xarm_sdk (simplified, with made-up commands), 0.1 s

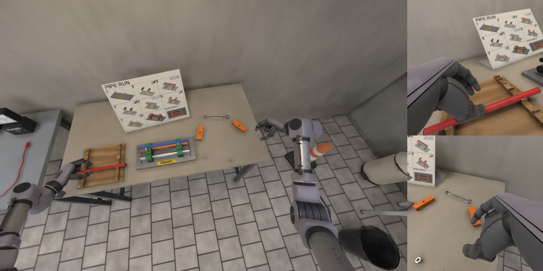R 591 -293 153, -16 48 -86, 98 18 -9, 26, tips 15 18 124, 23 74 126, 5 43 74, -11 40 66, -27 38 59. L 430 587 72, 35 -41 -84, -93 -16 -31, 26, tips 14 -26 124, 22 -68 125, 5 -68 125, -11 -40 66, -27 -38 59. Base. Head 0 63. Camera 223 0 853, 45 0 -89, 0 -100 0
right.set_servo_cartesian([591.2, -293.1, 152.9, -174.3, -29.8, 97.5])
right.set_gripper_position(230)
right.move_thumb(15.0, 17.7, 124.4)
right.move_index(22.9, 74.3, 125.8)
right.move_middle(5.0, 43.1, 73.8)
right.move_ring(-11.3, 39.8, 65.7)
right.move_little(-27.1, 37.7, 59.4)
left.set_servo_cartesian([430.4, 586.8, 71.6, -159.5, -26.3, -89.4])
left.set_gripper_position(234)
left.move_thumb(14.5, -26.4, 124.1)
left.move_index(22.3, -67.8, 125.0)
left.move_middle(5.0, -67.9, 125.1)
left.move_ring(-11.3, -40.2, 65.7)
left.move_little(-27.0, -37.6, 59.4)
base.move(0.0, 0.0, 0.0)
head.move(0.0, 63.0)

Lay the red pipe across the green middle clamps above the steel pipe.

right.set_servo_cartesian([591.3, -292.9, 152.7, -174.2, -29.8, 97.5])
right.move_thumb(15.1, 17.3, 124.4)
right.move_index(23.2, 74.7, 125.8)
right.move_middle(5.0, 43.5, 73.6)
right.move_ring(-11.3, 39.8, 65.6)
right.move_little(-27.3, 37.8, 59.3)
left.set_servo_cartesian([433.5, 581.0, 63.7, -159.9, -26.4, -89.2])
left.set_gripper_position(238)
left.move_thumb(14.5, -26.7, 124.1)
left.move_index(22.0, -68.4, 124.8)
left.move_middle(5.0, -68.5, 125.1)
left.move_ring(-11.5, -40.4, 65.6)
left.move_little(-27.4, -37.7, 58.8)
